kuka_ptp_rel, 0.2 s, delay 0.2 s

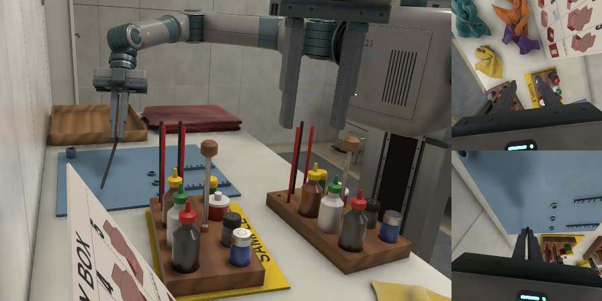R joints 92 67 -97 97 -73 56 -31, 656 -373 124, 31 45 -84, -82 58 1, 6. L joints 124 30 -115 86 -61 86 -73, 651 201 309, 0 0 -100, 86 -50 0, 57. Torso joints 656. Base. Camera 1044 498 429, -61 -72 -34, -77 63 7

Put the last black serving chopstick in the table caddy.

R: PTP_REL {A1 5.46, A2 -6.04, A3 -0.92, A4 3.24, A5 1.27, A6 9.65, A7 17.16}
R: GRIP(0.0)
L: PTP_REL {A1 0.05, A2 -0.02, A3 0.02, A4 -0.03, A5 0.03, A6 0.05, A7 0.00}
